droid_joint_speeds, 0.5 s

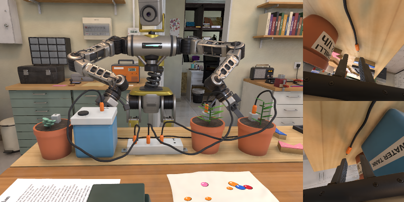R joints 70 37 -96 96 32 -92 -52, 527 -254 905, 46 -51 -73, 83 54 16, 32. L joints 85 48 -113 93 43 -81 -47, 521 385 912, 34 59 -73, -93 34 -15, 28. Torso joints 470. Base. Camera 1290 -36 1206, -96 3 -26, 3 100 1

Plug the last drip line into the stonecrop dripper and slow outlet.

[0.01, -0.01, -0.06, -0.16, 0.09, 0.06, -0.31, 0.71, -0.05, -0.06, -0.05, -0.22, 0.10, 0.08, -0.34, 0.75, 0.000, 0.000, 0.000, 0.000]
